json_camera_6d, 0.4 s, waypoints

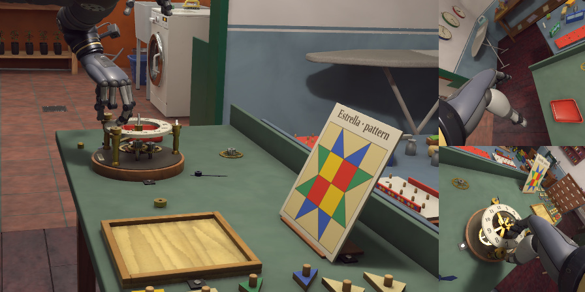R -227 -63 1338, -5 96 28, 82 20 -54, 40, tips 8 14 125, 24 70 125, 6 70 125, -10 40 66, -21 39 59. L -181 -345 1588, -5 96 28, -83 12 -55, 96, tips 15 12 123, 21 -106 124, 4 -106 125, -13 -107 122, -28 -104 102. Base. Camera 1230, 5 -96 -28
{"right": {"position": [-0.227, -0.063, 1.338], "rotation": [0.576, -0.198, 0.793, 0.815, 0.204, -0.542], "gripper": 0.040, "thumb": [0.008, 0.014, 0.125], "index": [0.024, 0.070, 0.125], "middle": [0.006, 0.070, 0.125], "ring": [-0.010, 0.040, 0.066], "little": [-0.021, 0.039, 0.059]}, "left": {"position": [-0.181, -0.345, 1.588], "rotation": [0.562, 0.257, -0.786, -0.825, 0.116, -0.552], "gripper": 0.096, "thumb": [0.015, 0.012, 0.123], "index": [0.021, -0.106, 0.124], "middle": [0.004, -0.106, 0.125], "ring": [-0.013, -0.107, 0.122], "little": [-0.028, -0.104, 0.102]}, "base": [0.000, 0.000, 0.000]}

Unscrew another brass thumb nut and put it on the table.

{"right": {"position": [-0.216, -0.068, 1.354], "rotation": [0.578, -0.199, 0.791, 0.814, 0.202, -0.544], "gripper": 0.028, "thumb": [0.015, 0.027, 0.124], "index": [0.024, 0.071, 0.125], "middle": [0.006, 0.070, 0.125], "ring": [-0.010, 0.040, 0.066], "little": [-0.021, 0.039, 0.059]}, "left": {"position": [-0.181, -0.344, 1.588], "rotation": [0.562, 0.257, -0.786, -0.825, 0.116, -0.553], "gripper": 0.096, "thumb": [0.015, 0.012, 0.123], "index": [0.021, -0.106, 0.124], "middle": [0.004, -0.106, 0.125], "ring": [-0.013, -0.107, 0.122], "little": [-0.028, -0.104, 0.102]}, "base": [0.000, 0.000, -0.001]}
